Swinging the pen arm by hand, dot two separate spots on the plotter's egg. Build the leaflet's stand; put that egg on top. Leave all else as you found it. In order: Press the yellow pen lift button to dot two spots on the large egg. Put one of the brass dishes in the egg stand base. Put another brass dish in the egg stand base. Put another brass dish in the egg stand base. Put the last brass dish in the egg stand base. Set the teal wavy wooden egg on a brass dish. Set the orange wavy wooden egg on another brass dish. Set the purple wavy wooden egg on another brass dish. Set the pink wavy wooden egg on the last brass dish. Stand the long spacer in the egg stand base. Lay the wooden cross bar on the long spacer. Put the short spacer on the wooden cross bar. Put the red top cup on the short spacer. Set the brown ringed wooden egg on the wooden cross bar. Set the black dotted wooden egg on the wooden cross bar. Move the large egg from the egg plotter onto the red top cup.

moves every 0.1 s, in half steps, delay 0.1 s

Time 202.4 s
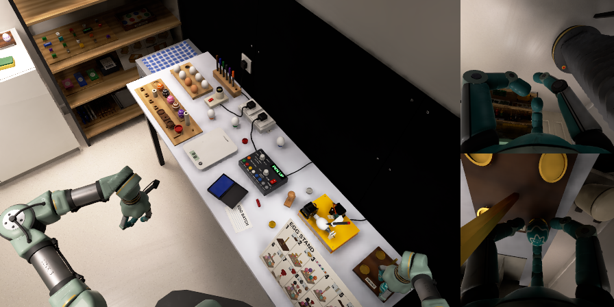C555 R642826334500600500533500405049t500468646i528516646m472516647e626734273 L427773376500600500598500480010t500500647i516490609m484490608e365715342

R440400526e504460502
R404392543
R378390556
R360388564
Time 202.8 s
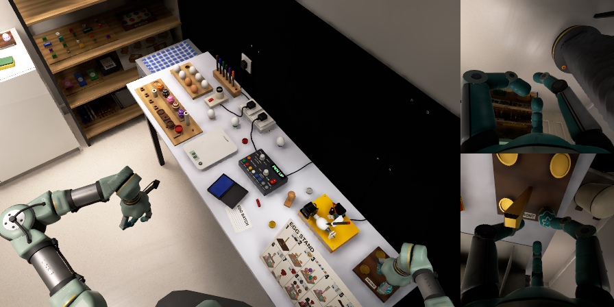C555 R635813338500600500533500405049t500467646i528516646m472516647e626729272 L427773376500600500598500480010t500500647i516490609m484490608e364715342

R353390565
R352388567
R353390565
R360396561
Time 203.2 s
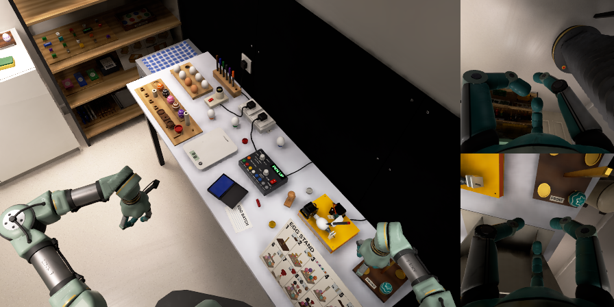C555 R613796348500600500533500405049t500467646i528516646m472516647e625724279 L427773376500600500598500480010t500500647i516490609m484490608e365715342

R372404556
R395422546
R419440534
R451464518
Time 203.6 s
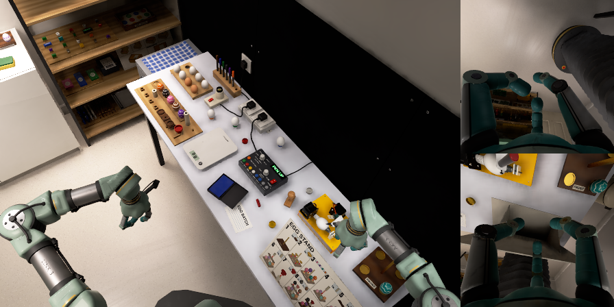C555 R593781357501600500533500405049t500467646i528516646m472516647e621717292 L427773376500600500598500480010t500500647i516490609m484490608e365715342

R474480508
hold
hold
hold
